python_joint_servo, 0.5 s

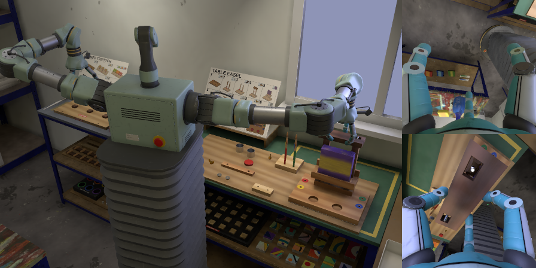R joints 63 97 -60 85 -121 107 -31, 314 -674 315, 8 -2 -100, -96 25 -8, 65, tips 0 -50 147, 29 18 146, -32 19 146. L joints 37 113 -18 125 -102 118 -75, 243 459 441, 0 0 -100, 48 -88 0, 142, tips 0 82 147, 71 -41 147, -71 -41 147. Torso joints 465. Base. Camera -1136 -600 1131, 81 29 -50, 32 -95 -3
right.servo_j([1.095, 1.701, -1.045, 1.477, -2.119, 1.874, -0.548])
right.gripper.move(0.065)
right.move_thumb(0.000, -0.050, 0.147)
right.move_index(0.029, 0.018, 0.146)
right.move_middle(-0.032, 0.019, 0.146)
left.servo_j([0.646, 1.975, -0.310, 2.187, -1.783, 2.058, -1.317])
left.gripper.move(0.142)
left.move_thumb(0.000, 0.082, 0.147)
left.move_index(0.071, -0.041, 0.147)
left.move_middle(-0.071, -0.041, 0.147)
torso.move(0.465)
base.move(0.000, 0.000, 0.000)

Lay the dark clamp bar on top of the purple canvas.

right.servo_j([1.090, 1.701, -1.072, 1.482, -2.093, 1.829, -0.523])
right.gripper.move(0.050)
right.move_thumb(0.000, -0.037, 0.145)
right.move_index(0.027, 0.009, 0.144)
right.move_middle(-0.032, 0.012, 0.145)
